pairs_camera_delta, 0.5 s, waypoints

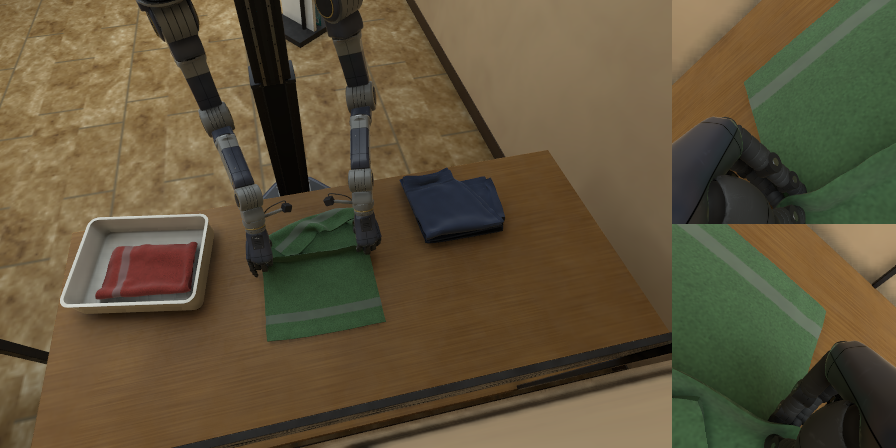R -211 124 1138, 1 51 86, 17 85 -50, 2, tips 13 32 124, 17 50 125, 4 49 125, -12 47 122, -28 87 109. L 81 76 1162, 1 50 86, -18 -85 50, 1, tips 15 -35 125, 25 -51 126, 4 -51 126, -13 -47 122, -27 -49 110. Base. Camera 1079, -1 -50 -86

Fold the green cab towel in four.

R: position x=-1 y=-38 z=-68 rotation rx=-2.1 ry=+0.4 rz=-0.2 grip=-2 thumb thumb_x=+5 thumb_y=+26 thumb_z=-10 index index_x=+3 index_y=-15 index_z=-6 middle middle_x=+1 middle_y=-6 middle_z=-3 ring ring_x=+0 ring_y=+0 ring_z=+0 little little_x=+0 little_y=-3 little_z=+0 | L: position x=-1 y=-36 z=-69 rotation rx=-2.5 ry=+0.3 rz=+0.3 grip=-1 thumb thumb_x=+3 thumb_y=-29 thumb_z=-11 index index_x=-5 index_y=+16 index_z=-7 middle middle_x=+1 middle_y=+8 middle_z=-4 ring ring_x=+0 ring_y=-1 ring_z=+0 little little_x=+0 little_y=+0 little_z=+0 | base forward=+0 left=+0 turn_left=+0.0
